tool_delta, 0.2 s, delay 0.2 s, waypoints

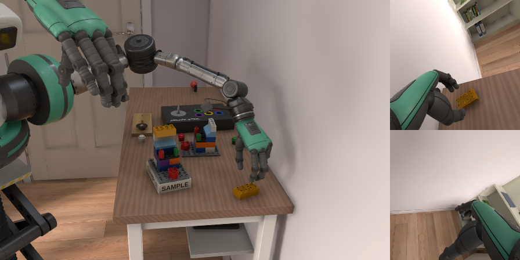R -148 152 461, 0 100 0, 85 0 -53, 96, tips 15 -12 123, 21 106 124, 4 106 125, -13 107 122, -28 104 102. L 158 467 744, 1 100 0, -49 0 87, 46, tips 15 -16 124, 24 -77 125, 6 -77 125, -10 -40 66, -22 -39 60. Base. Camera 537, 2 43 90, 100 -4 0

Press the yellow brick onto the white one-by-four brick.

R500500500500500500500 L502493521501500500501t500500500i500500500m500500500r500500500l501500499 B501500500
